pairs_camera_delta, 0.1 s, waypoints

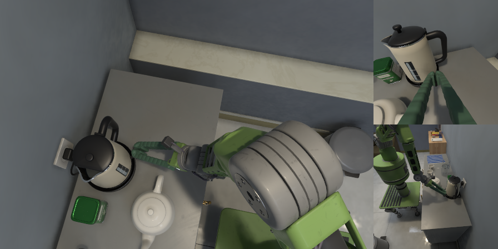R -153 86 999, -69 -3 72, 32 -90 28, 0. Camera 1900, 1 -29 -96

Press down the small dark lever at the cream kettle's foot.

position x=-7 y=+11 z=+27 rotation rx=-0.1 ry=+0.6 rz=-0.1 grip=+1
